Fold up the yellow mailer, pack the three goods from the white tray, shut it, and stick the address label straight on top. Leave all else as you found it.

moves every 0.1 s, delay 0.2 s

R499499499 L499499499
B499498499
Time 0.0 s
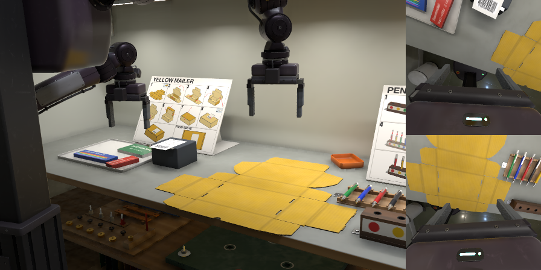C514 R548552517500600500594500466110e537435460 L445566564500600500594500466110e374543517

B497491495
L499500499 B493482490
B489473485
B486466481
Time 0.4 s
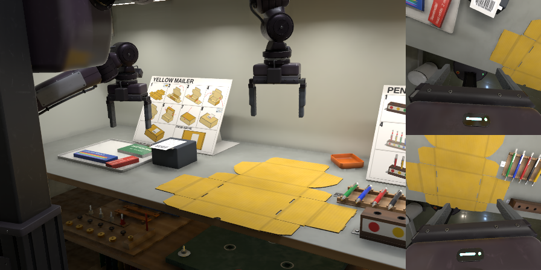C514 R551552513500600499593500464110e540435455 L449566561500600499593500464110e378543515

R501500496 B484460477
B482455474
B480451472
B479449471
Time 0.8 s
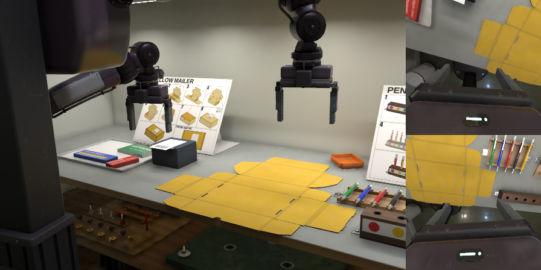C514 R565552494500600500591500459110e548435440 L466566547500600500591500459110e389543508

L498499500 B479448470
B480449471
B480452472
B482456475
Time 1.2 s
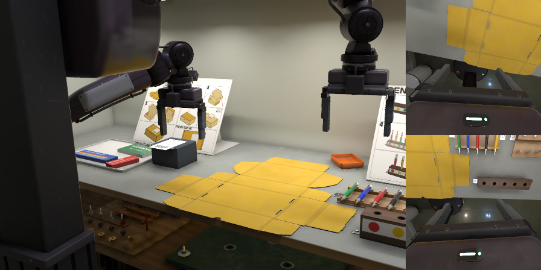C514 R586552459500600500587500450110e565435405 L493566523500600500587500450110e414543489

B484461478
B487467481
B490475485
B494483491
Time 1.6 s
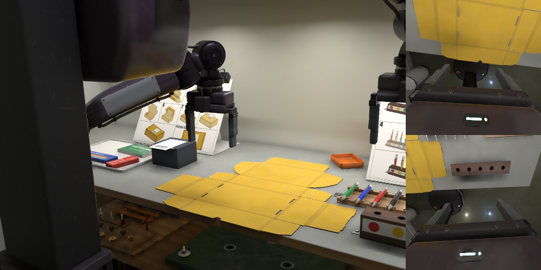C514 R597552436500600500583501445110e572435386 L508566506500600500583500445110e426543479

B497492496
hold
hold
hold
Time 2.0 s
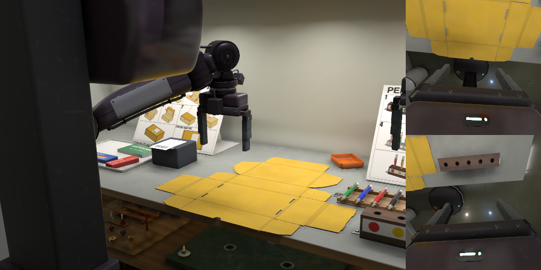C514 R601552428500600500582500443110e576435375 L514566499500600500582500443110e433543473

hold
hold
hold
hold
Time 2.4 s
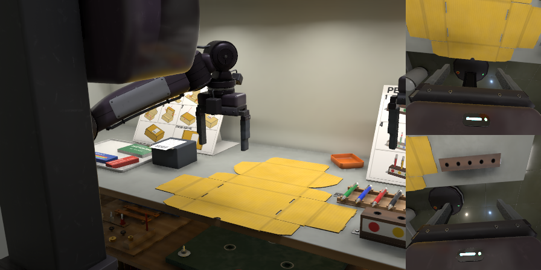C514 R601552428500600500582500443110e575435375 L514566499500600500582500443110e433543473

hold
hold
L500499500501500499500
R499499499 L505497502503500498500
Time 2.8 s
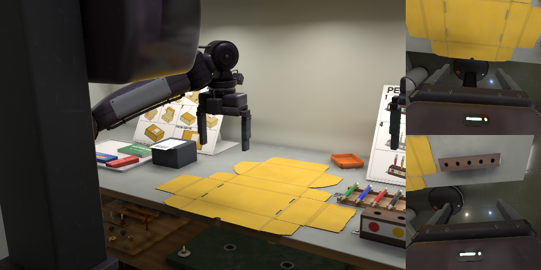C514 R601552428500600500582500443110e576435375 L514566499500600500582500443110e433543473

L512495507507501495500
L519492511511502492500
L527489513514502489500e504497524
L533486512516503485500e504495529
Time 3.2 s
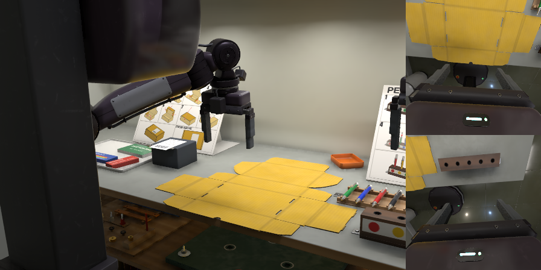C514 R601552428500600500582500443110e576435375 L519564502506599510581501441110e433542478

L537484509517506482500e503492536
L539483505516508481500e502488541
L537486499514510480500e502484544
L532492493510513481500e500480547
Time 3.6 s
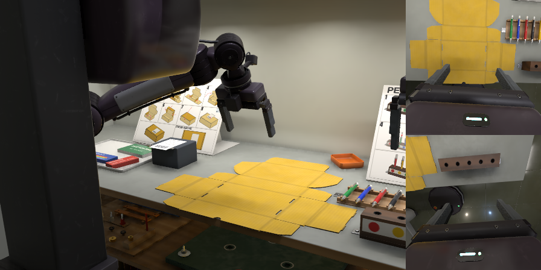C514 R601552428500600500582500443110e575435375 L533559507527591531577499437110e433540489

L523501488505515484500e498475547
L511512487501515488500e496471547
L496524489497515494500e493467545
L480534496492513501500e491464541
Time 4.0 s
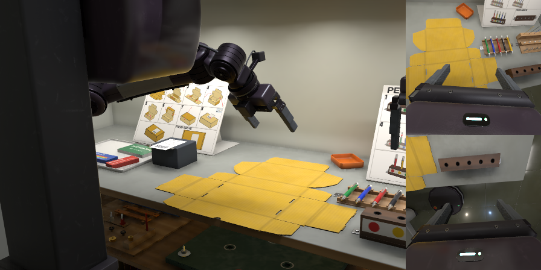C514 R601552428500600500582500443110e575435375 L547558504557575534560490421110e432528515

L464540505489509508500e489462537
L450543515488504513500e488461533
L440540523487499517500e487460529
L432534528487494520500e486461523
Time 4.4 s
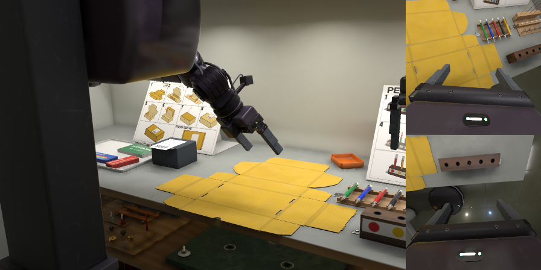C514 R601552428500600500582500443110e575435375 L533575505554583515550483415110e426511531

L429527531488490521500e486464518
L430519530489487520500e486468514
L435512527491486519500e488472511
L444506522493486517500e491476508
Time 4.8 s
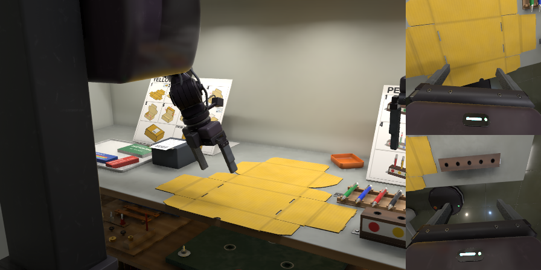C514 R601552428500600500582500443110e575435375 L507587515530595505564484425110e420499538

L455502517495488513500e494483504
L467500511496491510500e494488503
L479500506497494506500e498492502
L491500503e500497501
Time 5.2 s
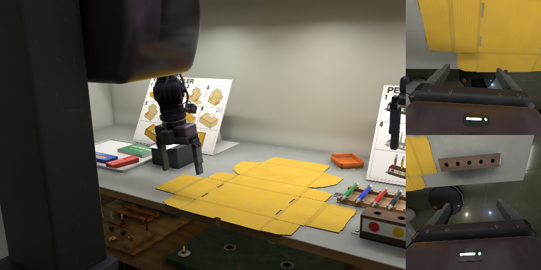C514 R601552428500600500582500443110e575435375 L483589524507600497581492441110e413487542

L497499500500500501500e502501500
L499499499
hold
hold
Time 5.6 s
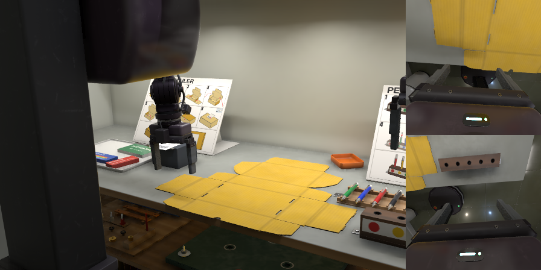C514 R601552428500600500582500443110e575435375 L481589525505600496582494443110e413486542

hold
hold
L497499499
hold
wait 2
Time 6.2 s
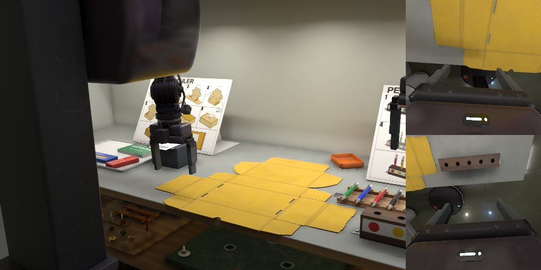C514 R601552428500600500582500443110e575435375 L481589524505600496582494443110e412486542

L499500500
R498500499500501500500
R498502497501503500500
R497505496502505501500e501510492
R496508495502507501500e502516488
R495512495503508502500e502520487
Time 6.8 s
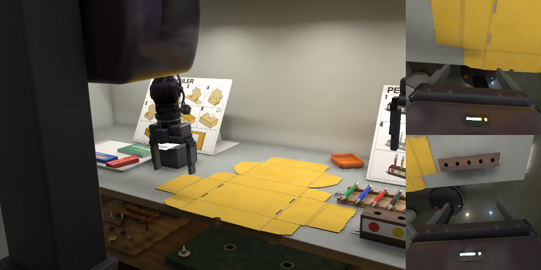C514 R601553427499600501580501440110e575437373 L481589524505600496582494443110e413486542

R492516497504509503500e502525487
R488520500504511504500e502529486
R483523503504511504500e502532487
R479526508504510505500e503537489
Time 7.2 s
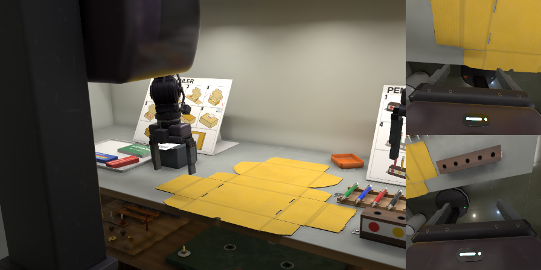C514 R599560426495600506571508430110e576446367 L481589524505600496582494443110e413487542

R474528515504509507500e505542494
R470529522503508508500e507545500
R466529528503506507500e507545507
R462527533502503507500e509545512
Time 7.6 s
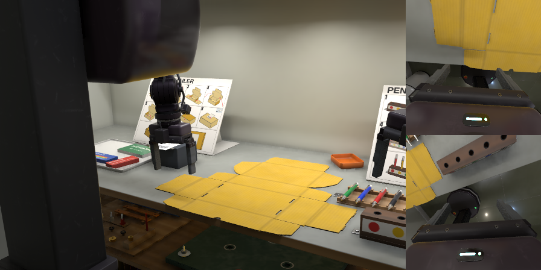C514 R591570429488599512560517422110e577458364 L481589524505600496582494443110e413486542

R459523538502501507500e509543519
R458520543502498506500e511540528
R457517541500496504500e511535534
R461512541500494502500e511528539
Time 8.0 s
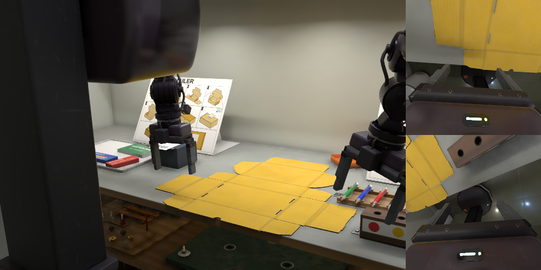C514 R572584445476596516553527419110e581481372 L481589524505600496582494443110e413487542

R463509538499492500500e511522543
R468505534498491498500e510516545
R473503530498491496500e509508545
R479502525498491494500e507503544
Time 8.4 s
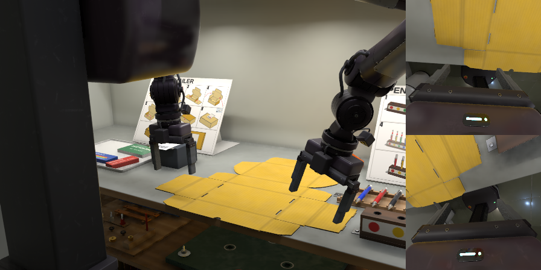C514 R556589460473595513559527424110e584490385 L481589524505600496582494443110e413487542

R485500521499491493500e505498542
R491499517499491492500e503495538
R496498514499492492500e501494536
R499498512499493492500e501492531
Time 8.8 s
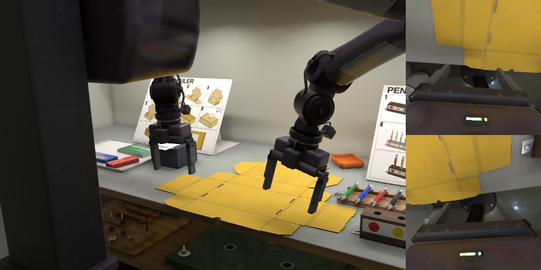C514 R546590473480598507572519434110e587490408 L481589524505600496582494443110e413486542

R501498509499494493500e500493525
R502498507499496494500e499494521
R502498504499497495500e499495516
R501498502500498497500e499497509
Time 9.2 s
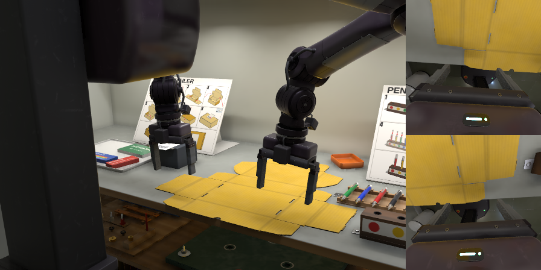C514 R546590478491600504581509441110e587487419 L481589524505600496582494443110e412486542

Re499499505
hold
hold
hold
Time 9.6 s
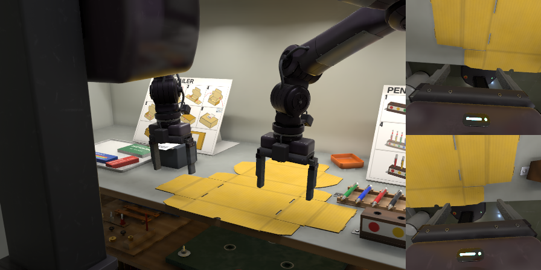C514 R547589479495600503582506443110e586486421 L481589524505600496582494443110e412487542

hold
hold
R499499498
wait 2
R499499499
hold
